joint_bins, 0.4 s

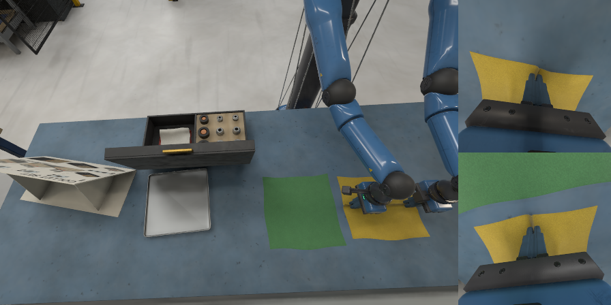R joints -12 48 45 0 -93 -75, 680 -92 13, 0 0 -100, -100 7 0, 2. L joints -11 52 38 0 -90 -83, 693 102 14, 0 0 -100, 100 -6 0, 2. Torso joints 657. Base. Camera 822 -533 788, -46 0 -89, 8 100 -4

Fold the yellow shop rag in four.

128 126 134 128 125 128 2 128 126 133 128 125 128 5 155 128 128 128
